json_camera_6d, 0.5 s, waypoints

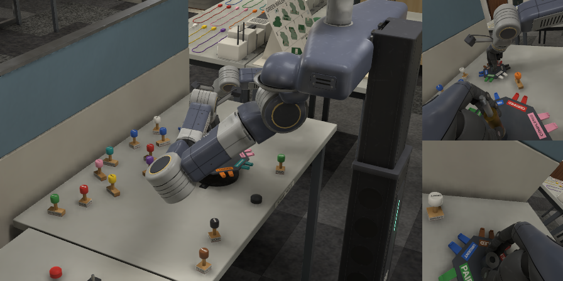R -35 -61 2183, -17 90 40, -38 -44 81, 18, tips 15 30 124, 24 62 125, 6 63 126, -9 40 59, -21 40 53. L 17 -11 1878, 32 73 60, 38 48 -79, 13, tips 14 -31 124, 24 -57 125, 5 -60 124, -10 -43 56, -22 -42 51. Base. Camera 1005, 1 -88 -47
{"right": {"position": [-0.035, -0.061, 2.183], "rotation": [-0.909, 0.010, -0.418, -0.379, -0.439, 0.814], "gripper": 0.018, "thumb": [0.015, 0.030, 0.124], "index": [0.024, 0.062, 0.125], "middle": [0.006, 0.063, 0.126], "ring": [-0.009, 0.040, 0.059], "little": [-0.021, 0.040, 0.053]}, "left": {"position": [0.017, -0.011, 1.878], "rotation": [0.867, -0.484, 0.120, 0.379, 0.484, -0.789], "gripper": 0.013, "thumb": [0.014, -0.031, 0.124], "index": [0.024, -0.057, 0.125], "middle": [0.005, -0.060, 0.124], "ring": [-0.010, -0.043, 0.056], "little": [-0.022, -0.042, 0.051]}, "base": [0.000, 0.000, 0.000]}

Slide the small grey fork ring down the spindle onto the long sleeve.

{"right": {"position": [-0.034, -0.090, 2.167], "rotation": [-0.909, 0.010, -0.418, -0.379, -0.440, 0.814], "gripper": 0.003, "thumb": [0.016, 0.046, 0.119], "index": [0.022, 0.054, 0.123], "middle": [0.006, 0.054, 0.122], "ring": [-0.010, 0.043, 0.056], "little": [-0.021, 0.041, 0.051]}, "left": {"position": [0.016, -0.008, 1.881], "rotation": [0.867, -0.483, 0.123, 0.381, 0.483, -0.789], "gripper": 0.000, "thumb": [0.014, -0.049, 0.118], "index": [0.023, -0.054, 0.124], "middle": [0.006, -0.051, 0.121], "ring": [-0.010, -0.042, 0.056], "little": [-0.021, -0.042, 0.051]}, "base": [0.000, 0.000, 0.000]}
